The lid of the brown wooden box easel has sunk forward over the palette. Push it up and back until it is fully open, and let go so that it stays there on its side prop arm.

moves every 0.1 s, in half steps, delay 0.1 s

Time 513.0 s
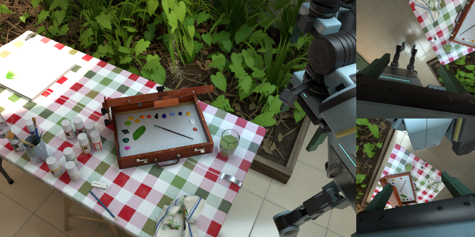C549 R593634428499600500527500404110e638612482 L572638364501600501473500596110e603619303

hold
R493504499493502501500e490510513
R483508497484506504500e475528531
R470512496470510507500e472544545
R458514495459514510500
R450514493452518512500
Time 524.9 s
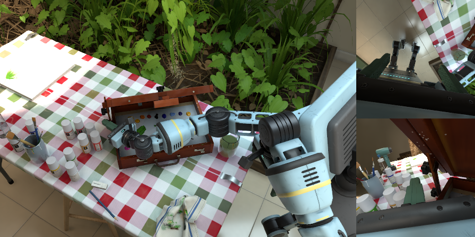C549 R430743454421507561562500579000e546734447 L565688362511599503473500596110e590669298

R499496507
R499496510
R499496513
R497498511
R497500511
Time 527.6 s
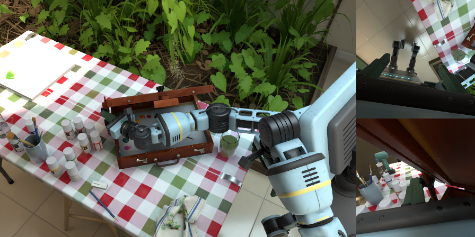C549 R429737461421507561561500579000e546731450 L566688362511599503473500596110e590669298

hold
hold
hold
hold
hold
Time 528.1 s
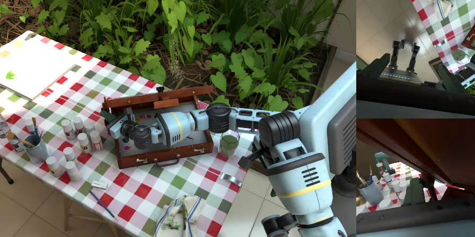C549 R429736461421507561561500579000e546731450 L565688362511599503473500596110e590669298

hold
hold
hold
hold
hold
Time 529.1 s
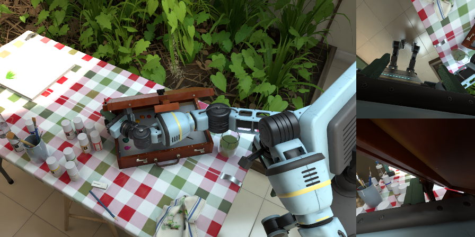C549 R428735462421502562562497579000e546730450 L565689362511599503473500596110e590669298

R495458534520500503500
R493452535523500505500
R495448534520500505500
R496442533517502506500
R499432530
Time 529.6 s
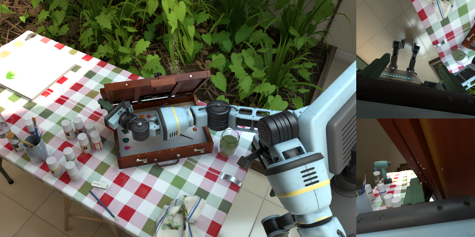C549 R426725471421489561562485577000e546727451 L565689363511599503473500596110e590669298

R500430525506500503500
R499430530
R497434534499502501500
R497438534494502500500
R500446528492502500500
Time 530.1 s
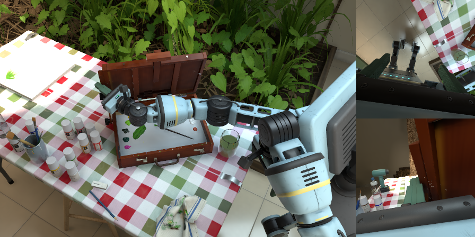C549 R425709478421489561562485577000e545720451 L565689362511599503473500596110e590669298

R510466507493502501500
R522482480496504501500
R539492471493506501500
R551496474489508503500
R561494490485510507500e526504554
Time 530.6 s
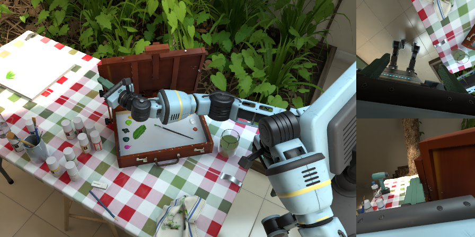C549 R432704475424493565565492576000e548720458 L566688362511599503473500596110e590669298

R564488507486512509500
R558478529490512504500
R546474542494512500500
R527474552497510500500
R509478556499508499500
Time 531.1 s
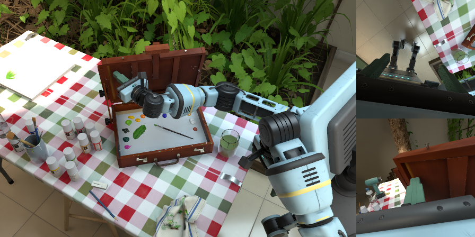C549 R445699482431496572572500569000e553718469 L566688362511599503473500596110e590669298

R496484561497502497500
R492486565
R488490567497496497500
R486494565497496497500
R486500565497494497500
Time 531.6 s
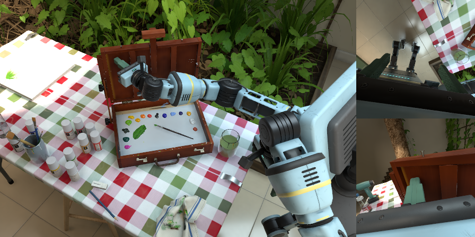C549 R443696499430500572572500570000e555716471 L566688362511599503473500596110e590669298

R485506564497494497500
R488512561496494496500
R488514552496494496500
R489516548496494496500
R490516541496496496500
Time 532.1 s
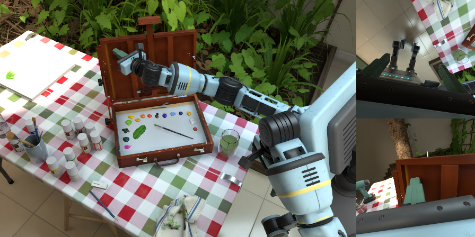C549 R439699515427505568568500574000e555714471 L565688362511599503473500596110e590669298

R493512530497496497500
R494506517
R499504510
hold
hold
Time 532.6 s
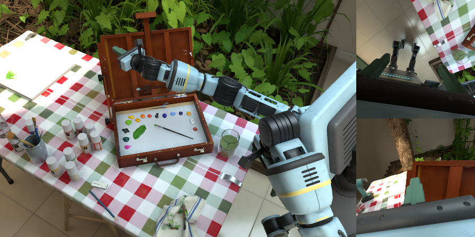C549 R438701519425506566566500575000e554713470 L565688362511599503473500596110e590669298

hold
R508498486500500500540
R520496469500500500540
R534492449500500500540
R543490433499500499540e534508545
R549488425500500500540e531502539
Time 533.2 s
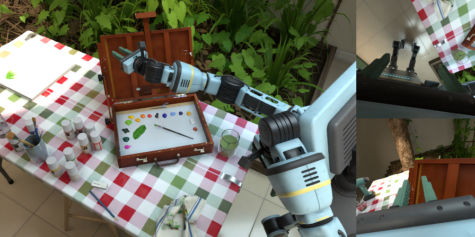C549 R444700511425507566566500575042e560716478 L565688363511599503473500596110e590669298

R550490423500500500540
R550492423500500500540
R546492427500500500532
R536494443
R527496462
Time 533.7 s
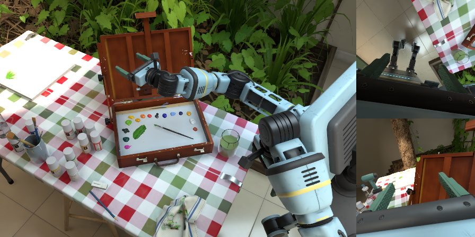C549 R457697490425506566566500575110e565717484 L566688362511599503473500596110e590669298

R514498480
hold
hold
hold
hold
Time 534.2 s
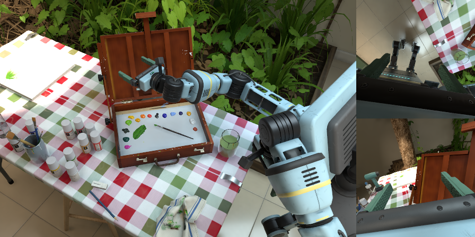C549 R459697488425507566566500575110e566717484 L565688362511599503473500596110e590669298

hold
hold
hold
hold
hold
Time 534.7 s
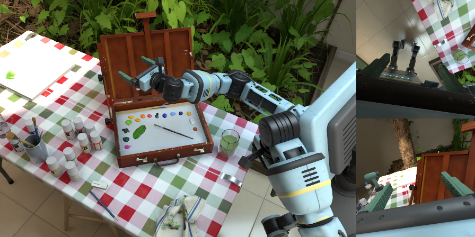C549 R459697488425507566566500575110e566717484 L565688362511599503473500596110e590669298

done
